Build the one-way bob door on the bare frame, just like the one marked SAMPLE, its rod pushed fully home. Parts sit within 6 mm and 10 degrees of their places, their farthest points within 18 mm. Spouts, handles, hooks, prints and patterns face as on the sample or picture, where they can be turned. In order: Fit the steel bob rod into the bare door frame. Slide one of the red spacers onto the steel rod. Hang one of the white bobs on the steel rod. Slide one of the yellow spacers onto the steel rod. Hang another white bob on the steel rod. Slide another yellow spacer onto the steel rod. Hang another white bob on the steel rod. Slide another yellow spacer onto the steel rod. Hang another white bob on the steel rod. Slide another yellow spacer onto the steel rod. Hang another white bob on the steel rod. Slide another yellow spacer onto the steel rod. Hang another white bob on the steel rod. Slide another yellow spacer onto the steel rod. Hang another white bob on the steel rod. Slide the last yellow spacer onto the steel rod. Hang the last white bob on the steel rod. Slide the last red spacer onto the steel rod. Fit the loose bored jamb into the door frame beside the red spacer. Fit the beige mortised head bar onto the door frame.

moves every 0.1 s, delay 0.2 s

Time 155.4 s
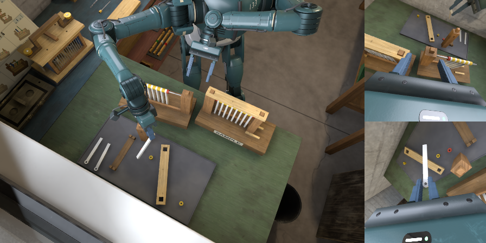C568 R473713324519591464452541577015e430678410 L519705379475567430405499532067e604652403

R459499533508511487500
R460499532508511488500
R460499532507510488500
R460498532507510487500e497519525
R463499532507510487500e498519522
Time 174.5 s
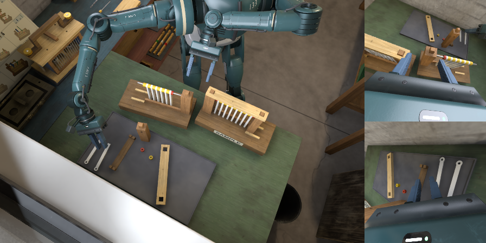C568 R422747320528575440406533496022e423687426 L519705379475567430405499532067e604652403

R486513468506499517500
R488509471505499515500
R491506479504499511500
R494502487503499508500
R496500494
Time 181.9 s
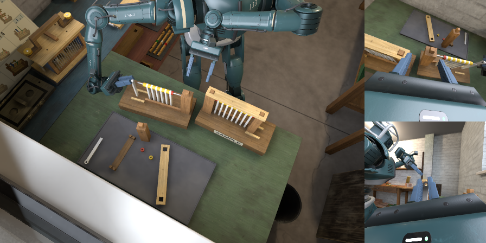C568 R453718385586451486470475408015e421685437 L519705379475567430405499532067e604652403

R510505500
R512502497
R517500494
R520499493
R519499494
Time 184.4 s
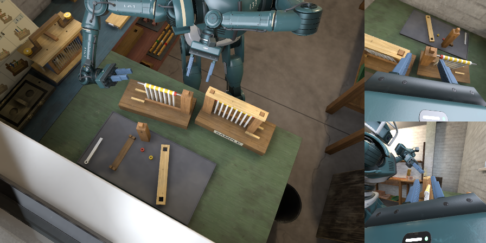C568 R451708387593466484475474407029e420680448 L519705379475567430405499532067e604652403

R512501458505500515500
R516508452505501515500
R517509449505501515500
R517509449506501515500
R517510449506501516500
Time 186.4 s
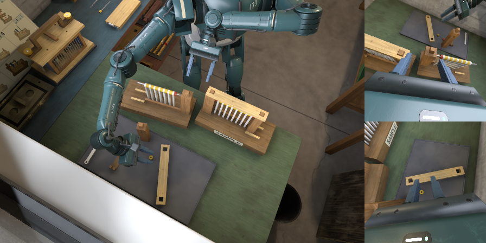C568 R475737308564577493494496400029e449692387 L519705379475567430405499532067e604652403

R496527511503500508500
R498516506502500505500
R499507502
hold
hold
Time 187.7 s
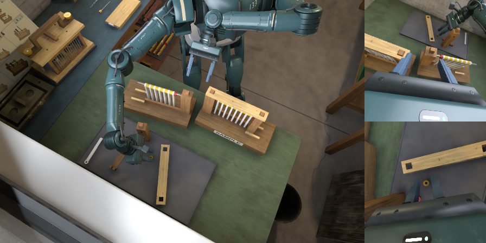C568 R472757315550586497495500400029e444697391 L519705379475567430405499532067e604652403

R500505500
hold
R500500500
R500500500500500500472
hold
R500501500
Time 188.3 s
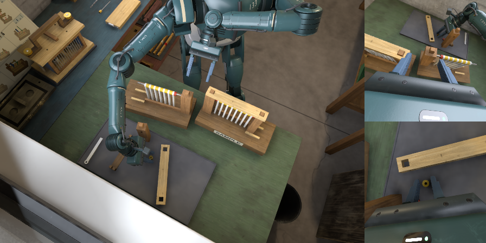C568 R473762315550586497495500400029e445700391 L519705379475567430405499532067e604652403

hold
hold
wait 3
R500495499
R501488497501501500500
R502477493501504497500
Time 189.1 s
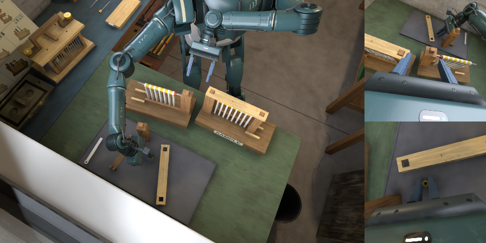C568 R473762315550586497495500400015e445700391 L519705379475567430405499532067e604652403

R503467490502506495500e504487494
R504459487503509493500
R505454485504512491500
R505453485505513489500
R505453485505513489500
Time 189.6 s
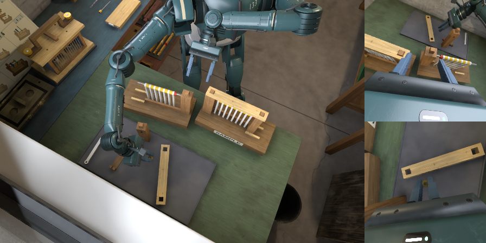C568 R474748311555583495486504401015e447694388 L519704379475567430405499532067e604652403

R503456488505514489500
R500460493505514488500
R494470505504513488500
R488481517504512488500
R481491529504511486500
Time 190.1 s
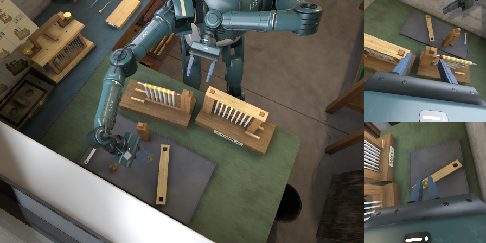C568 R476724304569571487463518409015e449688386 L519705379475567430405499532067e604652403

R478498536504510485500
R477501540504510486500
R477501540504510486500
R476500540504510486500
R476500540504510486500
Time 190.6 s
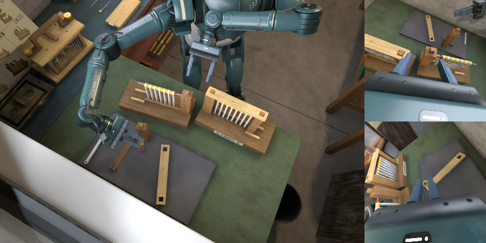C568 R466719319580554475451536420015e430691408 L519705379475567430405499532067e604652403

R476501539504510485500
R475501539504510485500e490487543
R475501539503509485500e494490539
R476500539502508484500
R476500540502508484500
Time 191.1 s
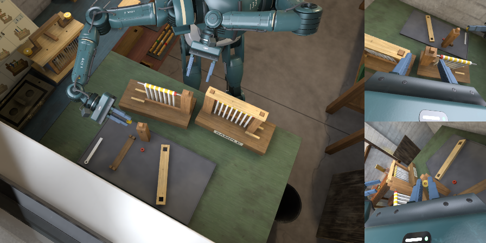C568 R452719341586534461449555434015e421685434 L519705379475567430405499532067e604652403

R476501540502507484500
R480501539501507484500
R487502537501507483500
R500505536501507483500
R511507534501507483500
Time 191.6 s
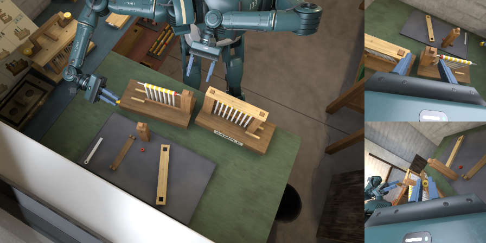C568 R439720362585510449458571444015e420680452 L519705379475567430405499532067e604652403

R521509533501507484500
R527510532501506484500
R527510529501506485500
R523509524501505488500
R516506517500503492500
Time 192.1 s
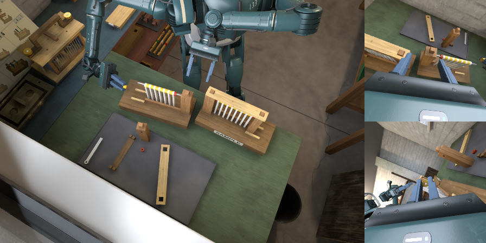C568 R446723381576485437475583450015e423679466 L519705379475567430405499532067e604652403

R509503510500502495500
R504502504
R502501502
hold
hold
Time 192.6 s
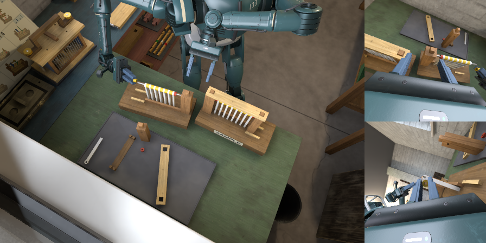C568 R454726389569475432484587452015e424680472 L519705379475567430405499532067e604652403

hold
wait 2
R500497496
R500493492
R501491490
R503491489
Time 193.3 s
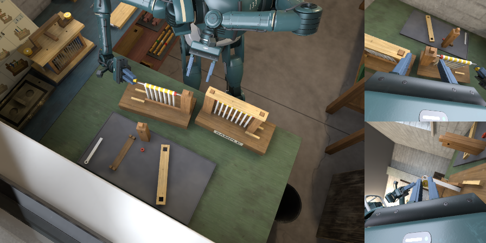C568 R454725388569475432484586452015e424679472 L519705379475567430405499532067e604652403

R507495491
R511498494500500499500
R516499494
R521500493e500506502
R520500494e500506502
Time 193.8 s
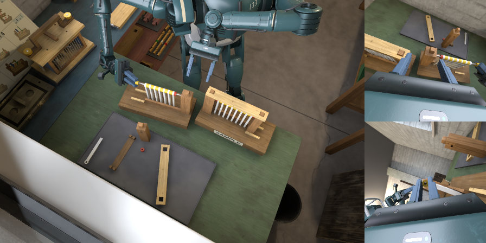C568 R458722384569475432485587453015e424679471 L519705379475567430405499532067e604652403

R514499496e499501498
R507500498e499498498
R503501499
hold
hold
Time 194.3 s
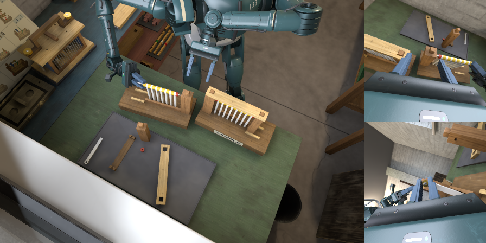C568 R465722382569475432485587452015e424681470 L519705379475567430405499532067e604652403

R500499500500500500513
hold
hold
hold
R499501501
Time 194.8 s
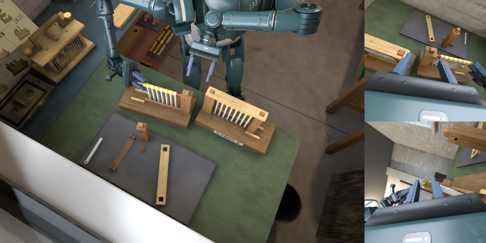C568 R465722381569475432485587452028e424681470 L519705379475567430405499532067e604652403

R496502503
R493502506500500501500
R487501510502500503500
R481500511504499505500
R478500506507498508500
R478501497509497511500
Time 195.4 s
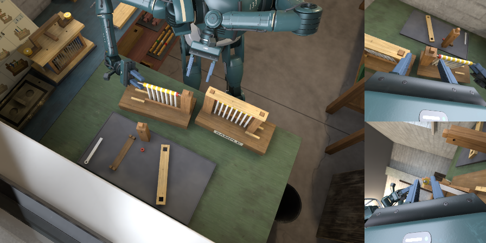C568 R462723384569477432483587454028e425679472 L519705379475567430405499532067e604652403

R479505487510497513500
R481509478511497514500
R483511473511497514500
R483513471511497514500
R483514471511498514500
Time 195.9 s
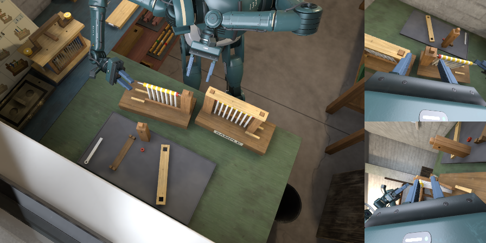C568 R450725381575504434467588467028e425670469 L519705379475567430405499532067e604652403

R482514471511498514500
R482513471511498514500
R482513471511498515500
R482513471511500515500
R481513471510502515500
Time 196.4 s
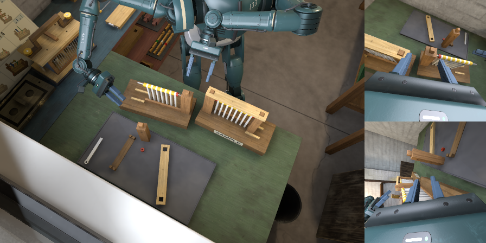C568 R441732365573537442445582482028e423668454 L519705379475567430405499532067e604652403

R480512470508504516500
R480512470507505516500
R480512470507505516500
R479512470508506516500
R479511470508506516500
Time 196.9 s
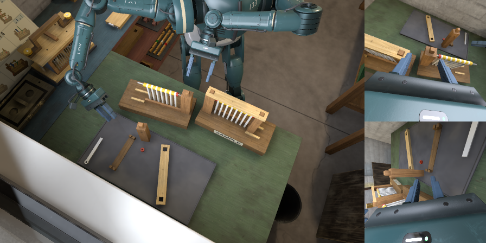C568 R431739349556565449423564498028e422670441 L519705379475567430405499532067e604652403

R480511470507506516500e500524479
R480511470505506516500
R478510470504508516500
R476510471503510516500
R476510470501511515500
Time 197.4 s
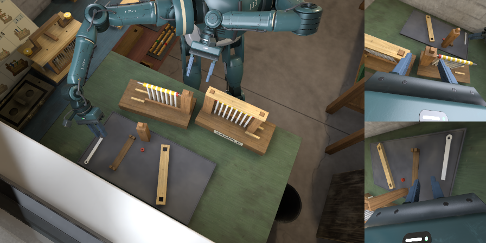C568 R420746332529584455409538513028e422681428 L519705379475567430405499532067e604652403

R477509469499512515500
R478508470499512515500
R480506473499511513500
R484505476499509511500
R488503483499507509500
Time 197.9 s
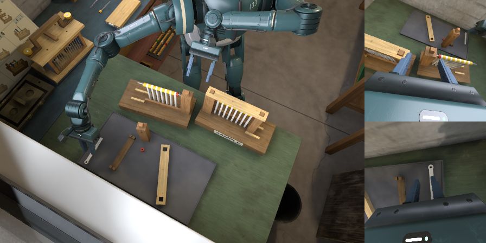C568 R407752317496589454406512533028e428702415 L519705379475567430405499532067e604652403

R493501489499504506500
hold
R499500498500500501500
hold
hold
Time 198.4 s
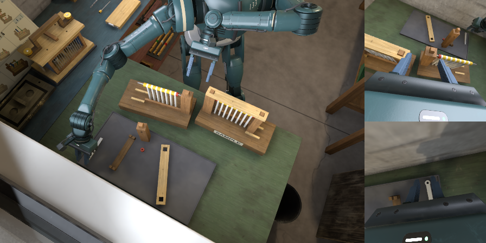C568 R402754309479587455410501543028e434706406 L519705379475567430405499532067e604652403

hold
R500504500
R500509500
R500516500
R499519500
R499517500
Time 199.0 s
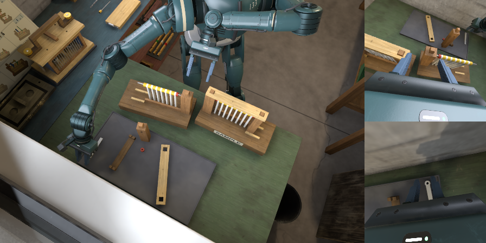C568 R402756308479587455410500543028e435707406 L519705379475567430405499532067e604652403

R500512500
R500506500
hold
hold
R500499500500500501472
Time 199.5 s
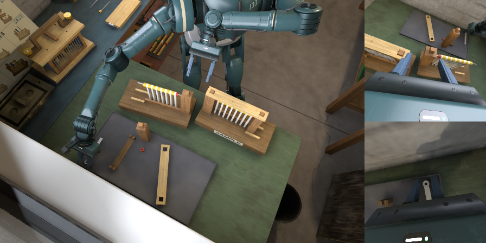C568 R401763309479587455410500543028e436709405 L519705379475567430405499532067e604652403

hold
hold
R500501500
hold
hold
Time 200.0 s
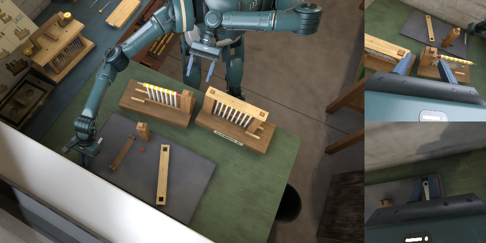C568 R401763309478586455410500543016e436709405 L519705379475567430405499532067e604652403

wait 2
R500496501500500499500
R501489501
R502479502497498499500
R505472504494495498500
R507469508491492496500
R509467509488490494500
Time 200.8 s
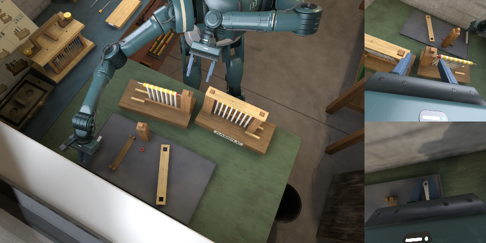C568 R402757309480585452409502541015e434708407 L519705379475567430405499532067e604652403

R511466510487489494500
R513467510487488494500
R514469509487489494500
R512470509488490494500e496453518
R509469511488490494500
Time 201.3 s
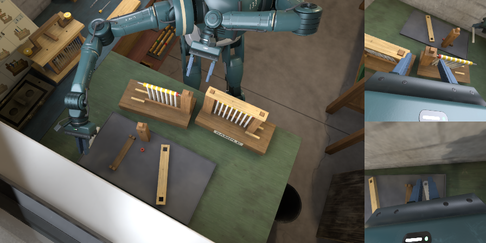C568 R407739314500573432404519521015e424691424 L519705379475567430405499532067e604652403

R508468512486490494500
R509468513486490494500
R511467513486489493500
R512469514486488493500
R512471515486489494500
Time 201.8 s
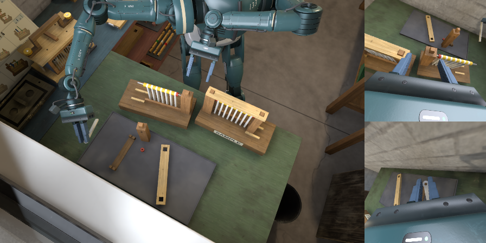C568 R413722320521554418405532497015e422675435 L519705379475567430405499532067e604652403

R513478518487489494500
R515485522487489494500
R516493525486489494500
R518499528486489494500
R518502530486488494500
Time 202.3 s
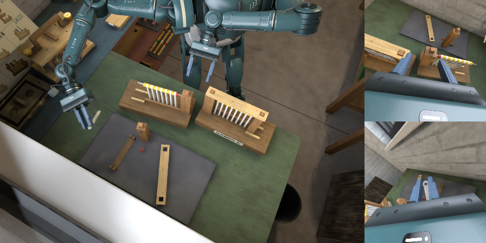C568 R420710330543528414413538469015e421677446 L519705379475567430405499532067e604652403

R518502531486488494500
R518503531486489494500
R518503531487489494500
R518502531487489494500
R518503532486489495500
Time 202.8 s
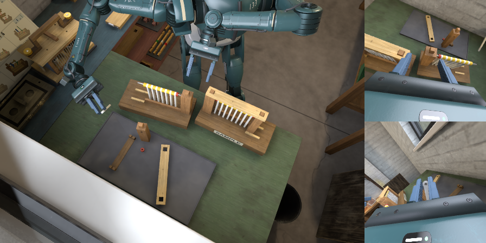C568 R430710347562500421427536442015e421683456 L519705379475567430405499532067e604652403

R518503532486489495500
R517503532487488494500
R517503532487488494500
R517503532486489494500
R517503532486489494500
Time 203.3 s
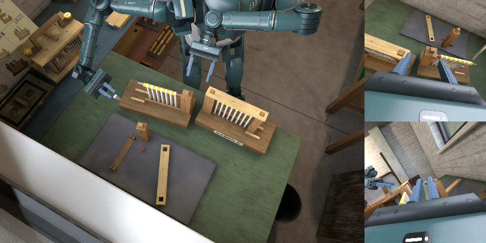C568 R439712365575474439445526421015e421687459 L519705379475567430405499532067e604652403

R518504531486489495500
R518505527487489495500
R517506522489490495500
R514505515492493497500
R510503508495496498500
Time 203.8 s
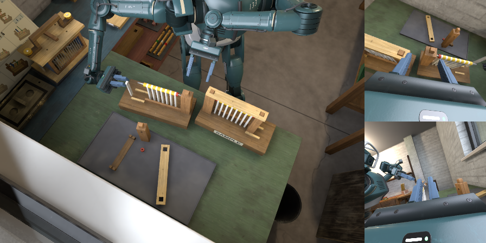C568 R449713381581453464464509407015e421692458 L519705379475567430405499532067e604652403

R505502503498498499500
R502501501
hold
hold
hold
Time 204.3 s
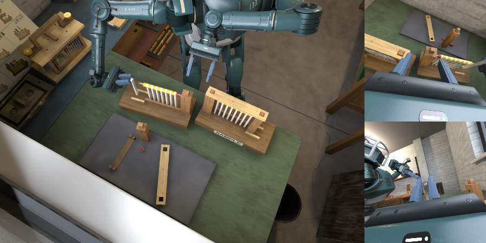C568 R452715384581449471469504405015e421693455 L519705379475567430405499532067e604652403

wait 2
R502505501
R503510503499500500500
R505514504
R507515503
R510510501
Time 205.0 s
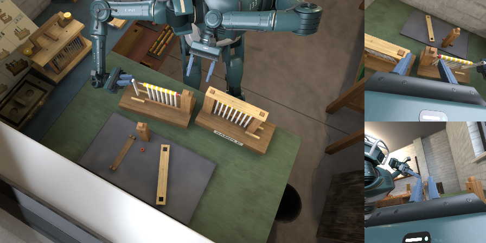C568 R453718385581448472469503405015e421693454 L519705379475567430405499532067e604652403

R512503498
R517500495e499496492
R522500492e499494489
R520500493e499493487
R515499495e499493489
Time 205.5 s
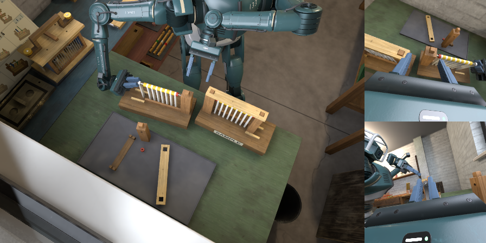C568 R460721384581448472469503405015e420693450 L519705379475567430405499532067e604652403

R508500497
hold
R500500500
hold
R500500500500500500513
hold
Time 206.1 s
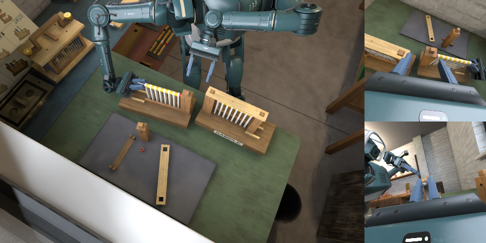C568 R466721382581448472469503405015e420691446 L519705379475567430405499532067e605653403

hold
hold
hold
R497502502
R492503503500500501500
R487499504501500503500e500495506
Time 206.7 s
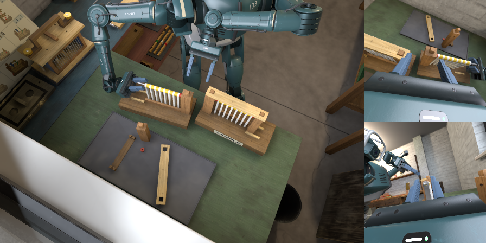C568 R466721382581448472469503405028e420691446 L519705379475567430405499532067e605653403

R483491506502500505500e500491516 Le499497500
R481480506503500509500
R483471503503499512500
R487471494504500513500
R492478481504500514500
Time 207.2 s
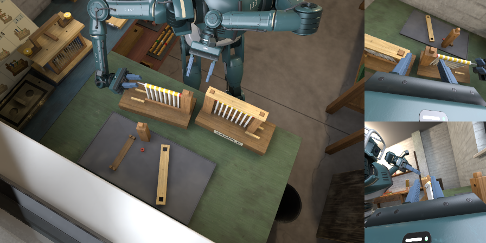C568 R458717385585456471469503405028e420688453 L519705379475567430405499532067e604652403

R497489467504500515500
R501499455505500514500
R503505449505500514500
R504508447505500514500
R504508446504500515500
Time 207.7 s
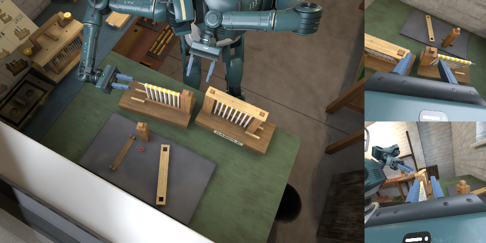C568 R455708372594483469469502405028e420684454 L519705379475567430405499532067e604652403

R504508446504500515500
R503508446505501515500
R503509446505501515500
R503509447504500515500
R503510448504500515500
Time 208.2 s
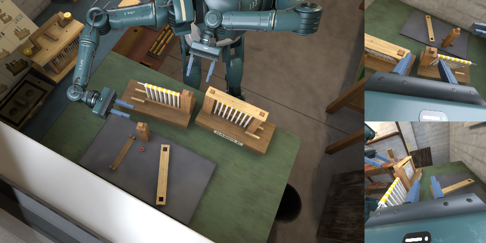C568 R457713343595512470469502405028e422687431 L519705379475567430405499532067e604652403

R504513453505501515500
R504518462505501515500e522498457
R505528478504500515500
R505538493504500515500
R505548506505500515500
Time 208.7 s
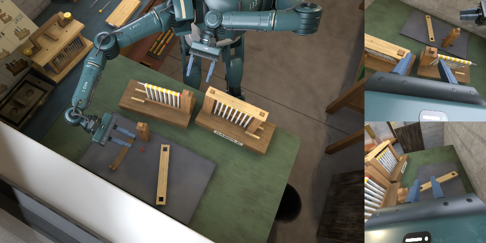C568 R459720317587540472469501405028e432690405 L519705379475567430405499532067e604652403

R506551514505500515500
R506548516504500514500
R505540514503500512500
R503529510503500508500
R501517506502500505500
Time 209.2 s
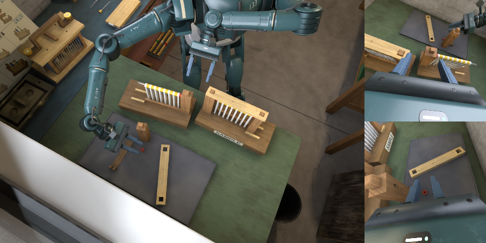C568 R462744320573564476469500405028e432692406 L519705379475567430405499532067e604652403

R501508502
hold
R500500500
hold
hold
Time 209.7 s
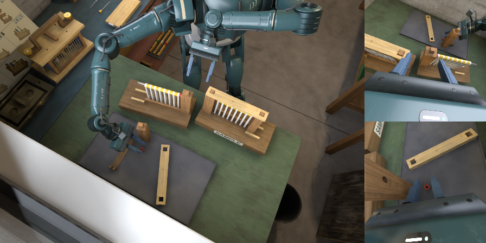C568 R463753323567571478469500405028e431692407 L519705379475567430405499532067e604652403

R500504500
R500510501
R500517501
R500521501
R500518501
R500512501
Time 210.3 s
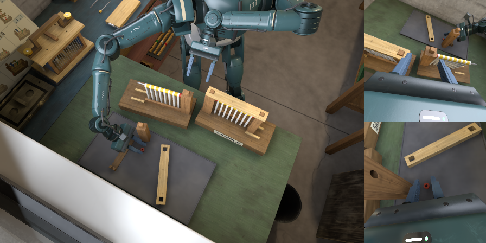C568 R463758323568571478469500405028e431693406 L519705379475567430405499532067e604652403

R500506501
R500502500
hold
R500501500500500501472
hold
hold
